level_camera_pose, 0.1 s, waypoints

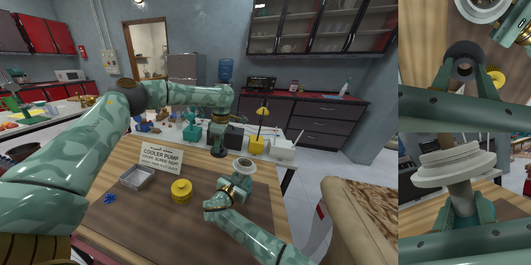R 188 433 420, 65 6 76, 76 0 -65, 33. L 83 319 467, 2 100 0, -42 1 -91, 39. Base. Head 35 28. Camera 528, 0 47 88, 100 0 0
R547608355565506576576500435033 L521580367502600500458501409039 B500500500 E500500

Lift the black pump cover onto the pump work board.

R547609355565506576576500435023 L509594373501600500456501410029 B500499500 E500501
